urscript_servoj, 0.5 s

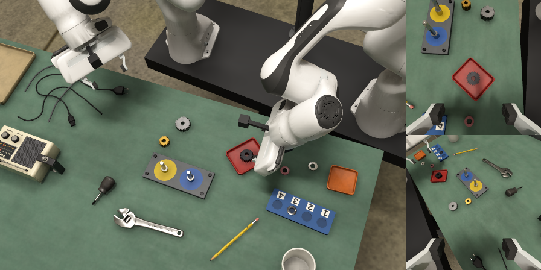R joints -19 -35 6 155 50 62 86, 442 -338 234, 27 59 -77, 84 -53 -11, 80. L joints 14 -17 22 157 62 31 83, 402 99 119, 8 -50 -86, -99 -16 0, 80. Camera 856 296 1158, -35 -30 -89, -47 88 -11
servoj([-0.3252, -0.6107, 0.1123, 2.7077, 0.8802, 1.0778, 1.4971]) # right
rq_move(0) # right
servoj([0.2509, -0.2939, 0.3763, 2.7324, 1.0773, 0.5418, 1.4524]) # left
rq_move(1) # left

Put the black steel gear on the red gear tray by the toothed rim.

halt
